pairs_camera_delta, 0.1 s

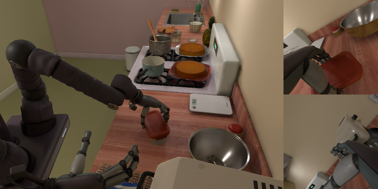R -80 120 525, 41 -62 67, 91 23 -35, 114, tips 15 -24 137, 21 109 141, 4 109 141, -13 110 136, -28 111 118. L 56 131 963, 14 85 51, -95 26 -16, 92, tips 15 6 140, 21 -100 141, 4 -101 140, -12 -101 136, -27 -98 120. Camera 721, -3 -83 -56

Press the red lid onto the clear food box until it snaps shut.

R: position x=+0 y=+0 z=+0 rotation rx=-0.1 ry=+0.0 rz=+0.0 | L: position x=+5 y=-1 z=+2 rotation rx=+0.1 ry=+0.0 rz=-0.1 grip=-14 thumb thumb_x=-1 thumb_y=-22 thumb_z=+0 index index_x=+0 index_y=+15 index_z=+1 middle middle_x=+0 middle_y=+8 middle_z=+0 ring ring_x=+0 ring_y=+4 ring_z=+0 little little_x=+0 little_y=+0 little_z=+0
